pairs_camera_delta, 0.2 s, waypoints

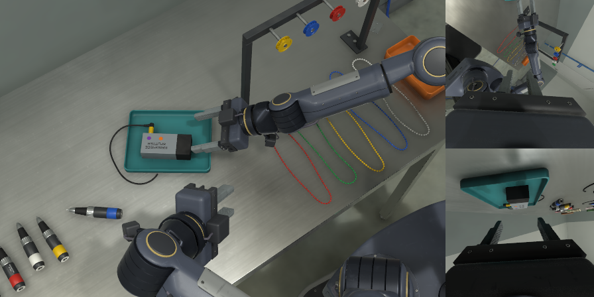R -55 -37 1286, -87 17 45, -6 89 -46, 76. L 5 87 907, 45 -27 85, -1 -95 -30, 30. Camera 2075, -1 -46 -89

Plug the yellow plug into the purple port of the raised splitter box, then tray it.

R: position x=+9 y=-7 z=-15 rotation rx=+0.0 ry=+0.1 rz=-0.1 | L: position x=+0 y=+0 z=+0 rotation rx=-0.1 ry=-0.3 rz=+0.7
